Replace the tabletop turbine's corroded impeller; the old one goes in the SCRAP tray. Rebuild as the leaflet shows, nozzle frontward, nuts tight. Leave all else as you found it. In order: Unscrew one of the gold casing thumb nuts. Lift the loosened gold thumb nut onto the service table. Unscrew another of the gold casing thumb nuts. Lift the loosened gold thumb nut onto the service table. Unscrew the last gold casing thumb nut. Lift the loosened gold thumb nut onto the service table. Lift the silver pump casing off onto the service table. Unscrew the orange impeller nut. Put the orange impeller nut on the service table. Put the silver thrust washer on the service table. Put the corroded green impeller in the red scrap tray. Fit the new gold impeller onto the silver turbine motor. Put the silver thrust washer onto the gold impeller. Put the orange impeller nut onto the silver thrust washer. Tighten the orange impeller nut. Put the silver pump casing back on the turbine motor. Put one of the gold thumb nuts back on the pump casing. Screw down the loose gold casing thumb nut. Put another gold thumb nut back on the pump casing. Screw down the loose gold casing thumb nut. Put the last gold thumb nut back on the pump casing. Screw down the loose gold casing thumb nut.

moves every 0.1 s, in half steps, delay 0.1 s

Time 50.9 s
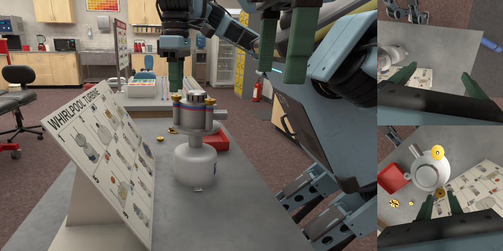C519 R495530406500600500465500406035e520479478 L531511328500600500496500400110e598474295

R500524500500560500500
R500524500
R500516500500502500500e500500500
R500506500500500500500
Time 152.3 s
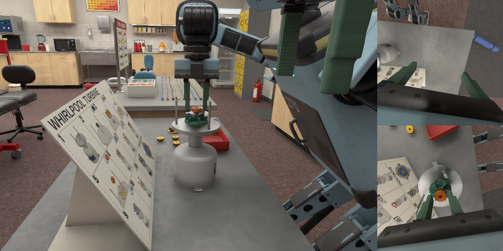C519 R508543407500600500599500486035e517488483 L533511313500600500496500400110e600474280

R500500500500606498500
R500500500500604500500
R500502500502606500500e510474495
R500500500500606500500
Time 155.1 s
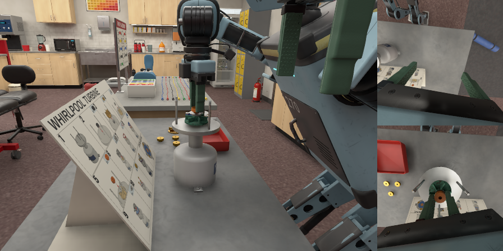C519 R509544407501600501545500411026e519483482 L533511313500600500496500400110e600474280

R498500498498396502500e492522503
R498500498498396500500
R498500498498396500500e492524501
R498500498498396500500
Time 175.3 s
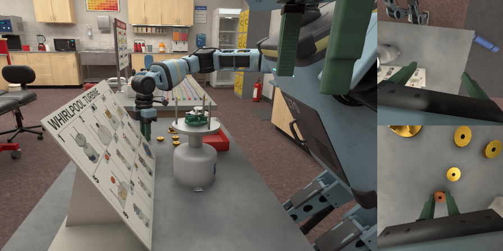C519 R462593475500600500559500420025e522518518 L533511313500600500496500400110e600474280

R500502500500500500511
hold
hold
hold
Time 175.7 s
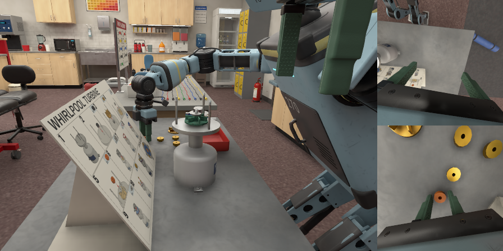C519 R462593475500600500559500420036e522518518 L533511313500600500496500400110e600474280

R500494500
R500472500e498480500
R500446500e504466506
R500416500e504456506
R500396500e506452506
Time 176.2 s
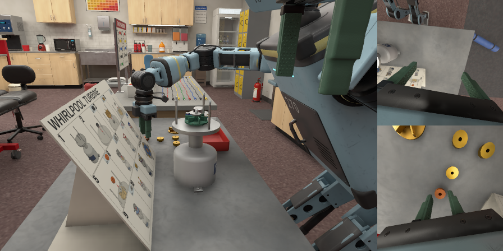C519 R462587475500600500559500420036e523514518 L533511313500600500496500400110e600474280

R500382500e508446505
R500378500e510442501
R500376498e508442495
R504380496e507448490
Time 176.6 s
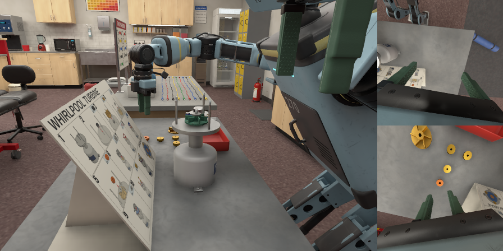C519 R462562475500600500559500419036e525502520 L533510313500600500496500400110e600474280

R511380485e507444484
R520388469
R538410444
R553430423
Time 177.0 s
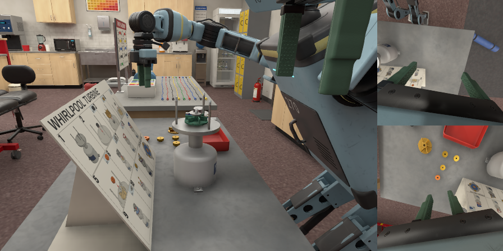C519 R465537471500600500559500419036e526491517 L533511313500600500496500400110e600474280

R564462410e500464472
R569484402
R569496400
R569500398
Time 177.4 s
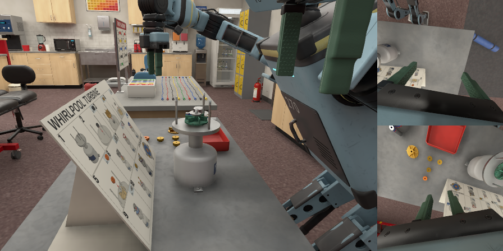C519 R478526452499600500559500419036e526483511 L533511313500600500496500400110e600474280

R569500398e489480447
R571502398e490478439
R571502396e490480433
R569502400e493484429
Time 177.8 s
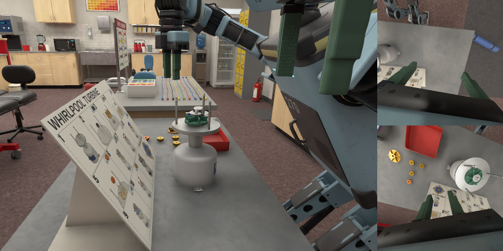C519 R493527430499600500559500419036e524479500 L533511313500600500496500400110e600474280

R564506410e494488431
R555514423500500498500e496494440
R535526450
R516540475
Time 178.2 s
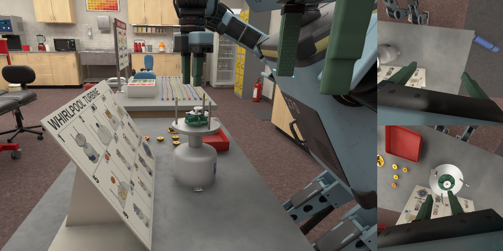C519 R506528410500600500559500419036e523476485 L533511313500600500496500400110e600474280

R505544492
R500538500
R500522500
R500508500
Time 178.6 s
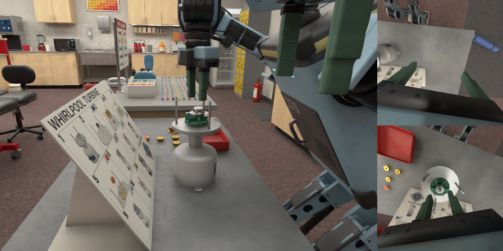C519 R509537407500600500559500419036e521480482 L533511313500600500496500400110e600474280

hold
hold
hold
R500520502
R500538502
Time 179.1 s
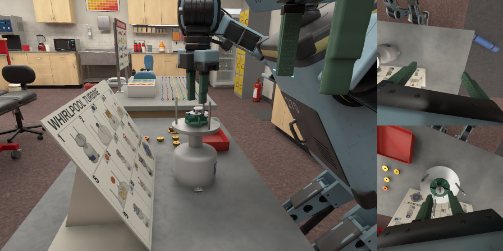C519 R509538407500600500559500419036e520480482 L533511313500600500496500400110e600474280

R500544500e494512500
R498538500
R500522500
hold
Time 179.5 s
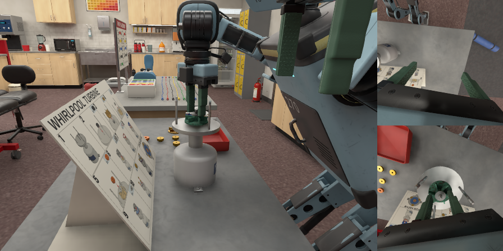C519 R508547407500600500559500419036e519483482 L533511313500600500496500400110e600474280

hold
hold
R500500500500500500478
hold
hold
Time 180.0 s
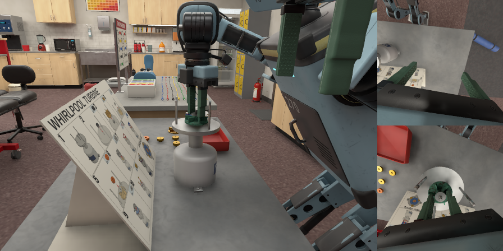C519 R509547407500600500559500419025e519484482 L533511313500600500496500400110e600474280

hold
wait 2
R500474500
R498446500
R498420504
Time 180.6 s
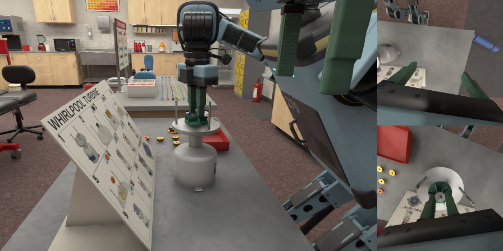C519 R509545407500600500559500419023e519483482 L533511313500600500496500400110e600474280

R495410512e519462509
R481430547e519470539
R464458584500500500500
R453482607
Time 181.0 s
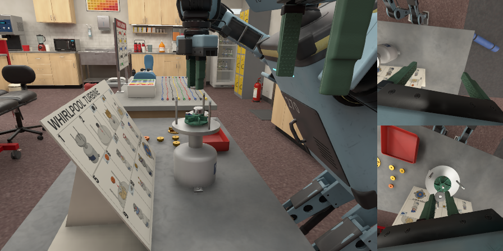C519 R507528411500600500559500419024e523476486 L533511313500600500496500400110e600474280

R451496611
R451500611e519516583
R451500609e523512576
R451498611e525516572
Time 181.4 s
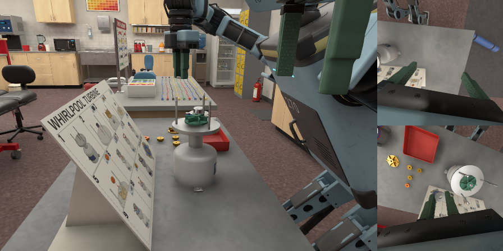C519 R496526435500600499559499419024e526479506 L533511313500600500496500400110e600474280

R451500611e524522566
R451502611e524520558
R451504609e525518552
R453514607e523524548
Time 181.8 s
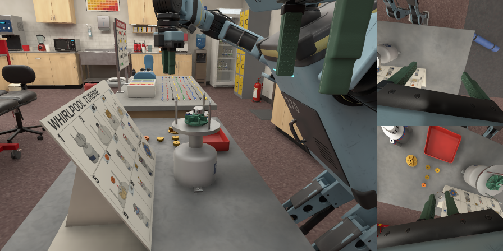C519 R486526460500600499559499419024e531483520 L533511313500600500496500400110e600474280

R455528603500500502500e517528541
R460558590e514536537
R469584570
R479604543
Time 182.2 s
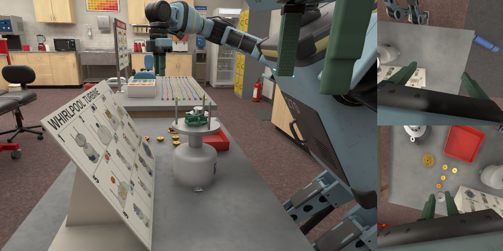C519 R476533482500600499559499419024e535490530 L533511313500600500496500400110e600474280

R489612521
R495618508e495546510
R500620502e494546506
R500618500e496548504
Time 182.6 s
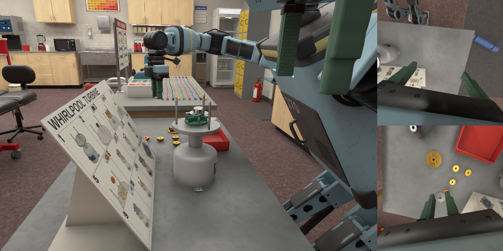C519 R473557488500600500559500420024e535501534 L533511313500600500496500400110e600474280

R502618500e490548497
R500604498
R500586498
R500560500
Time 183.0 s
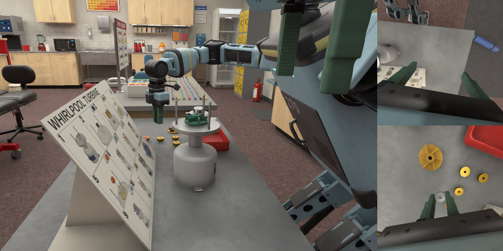C519 R473583488500600500559499420024e533511533 L533511313500600500496500400110e600474280

R500538500
R500530500
R500528500
R500516500
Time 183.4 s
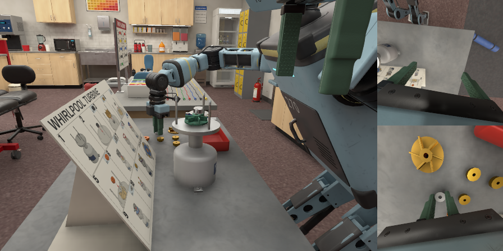C519 R473593488500600499559500420024e533517533 L533511313500600500496500400110e600474280

hold
R500504500500500500500
hold
R500500500
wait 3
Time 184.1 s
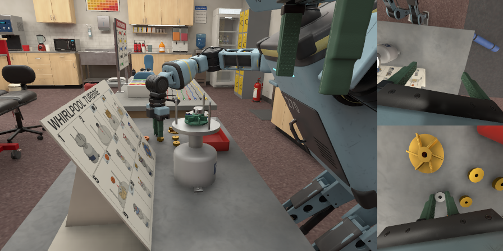C519 R473595488500600500559500420024e532518532 L533511313500600500496500400110e600474280

R500500500500500500511
hold
hold
R500482500
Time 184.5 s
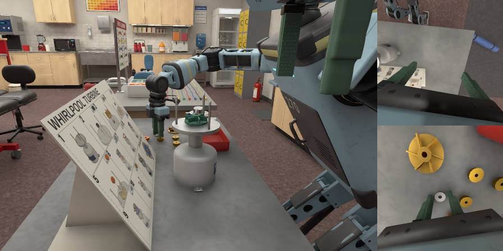C519 R473595488500600500559500420035e532518532 L533511313500600500496500400110e600474280

R500458500
R500426500
R502402500
R500386500e508444505
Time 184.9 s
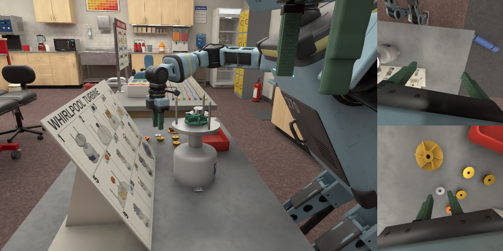C519 R473583488499600500559500420035e533514533 L533511313500600500496500400110e600474280

R500382500
R500380500
R500380500
R505382490e503448488
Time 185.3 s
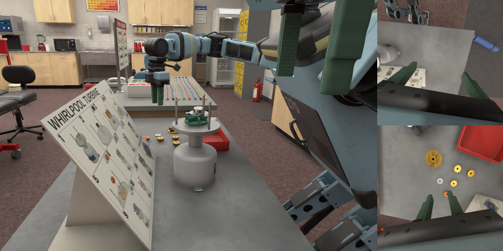C519 R473557489499600500559500419035e535503534 L533511313500600500496500400110e600474280

R509384479e499442480
R519398457
R531414432
R540444410
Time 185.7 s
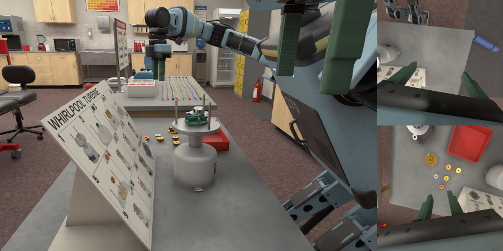C519 R477533481499600500559500419035e535492531 L533511313500600500496500400110e600474280

R543468399e481468457
R547488393e477474452
R549496389500500498500e475480448
R549502389e472482438
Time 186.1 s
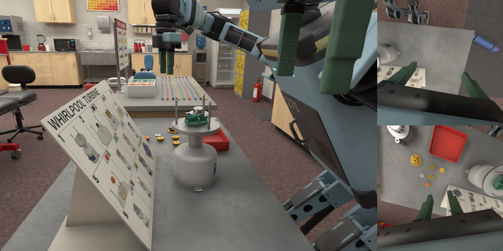C519 R486526459499600500559501419035e531485522 L533511313500600500496500400110e600474280

R547502389e476480436
R547502391e478480432
R547502391
R549502389
